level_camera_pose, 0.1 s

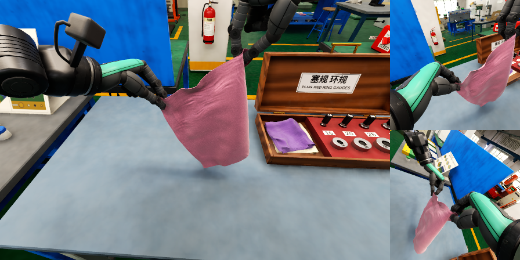R 83 115 301, -21 97 14, -80 -25 54, 0, tips 15 44 123, 24 53 124, 6 52 124, -11 43 56, -22 42 51. L -77 216 311, 54 84 8, -16 20 -97, 0, tips 15 -42 126, 24 -51 126, 9 -51 127, -10 -43 56, -22 -42 51. Base. Head 4 36. Camera 442, -1 70 72, 100 1 0
R521529325479597514420475554000t500500500i500500500m500500500r500500500l500500500 L481554328554584508484520403000t500500500i500500500m500500500r500500500l500500500 B500500500 E500500

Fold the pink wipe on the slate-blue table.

R521530325481597517428474565000t502511496i498495498m499495498l501500500 L479552327547588510481521404000t502477491i498509497m497512494r499500500l501501500
